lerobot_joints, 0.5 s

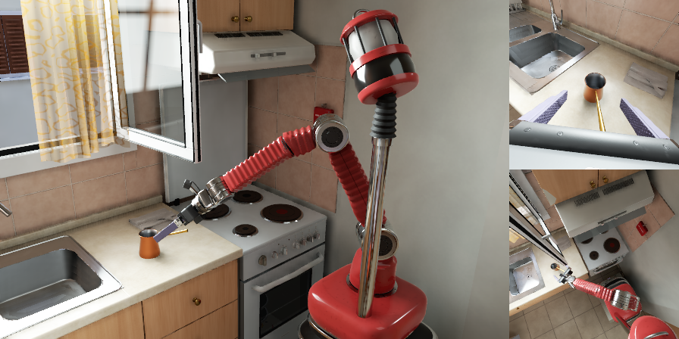R joints -46 21 105 118 -14 73, 567 477 114, 65 37 -66, 48 -88 -1, 128. Camera -719 1226 860, 70 -63 -33, -67 -74 1
{"j1.pos": -45.7, "j2.pos": 20.7, "j3.pos": 105.1, "j4.pos": 118.4, "j5.pos": -14.0, "j6.pos": 73.0, "grip.pos": 100}

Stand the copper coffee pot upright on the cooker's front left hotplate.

{"j1.pos": -44.8, "j2.pos": 34.0, "j3.pos": 85.4, "j4.pos": 149.3, "j5.pos": -26.1, "j6.pos": 45.4, "grip.pos": 81}
